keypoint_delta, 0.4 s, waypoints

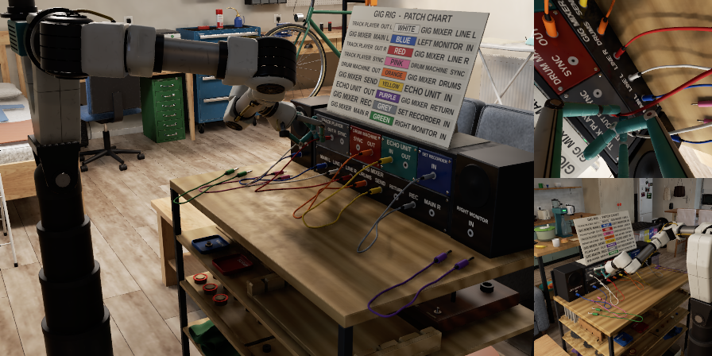R 150 456 1690, 71 59 38, -65 36 67, 28, tips 0 -11 179, -37 -22 123, -5 4 172. Base. Camera 569, -1 31 95, 100 2 0

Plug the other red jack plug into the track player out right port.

R494514496511468514521468510t500502498i500500500m502498498 B500500500
